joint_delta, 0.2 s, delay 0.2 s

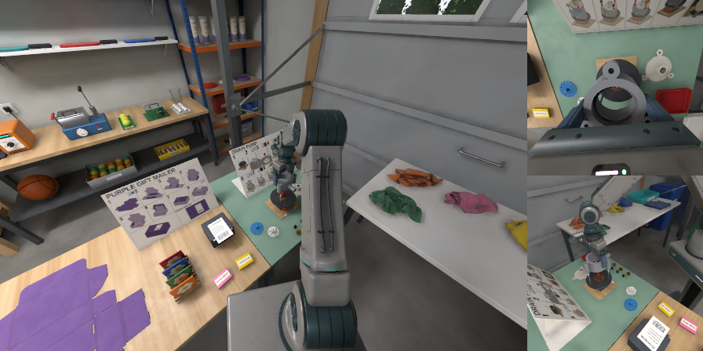R joints 10 38 3 91 -2 51 -35, 613 -78 212, 0 0 -100, 47 -88 0, 95. Torso joints 604. Base. Camera 6 134 822, 72 -13 -68, -18 -98 0

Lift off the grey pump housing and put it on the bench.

R418478505518498505588490 B500500500
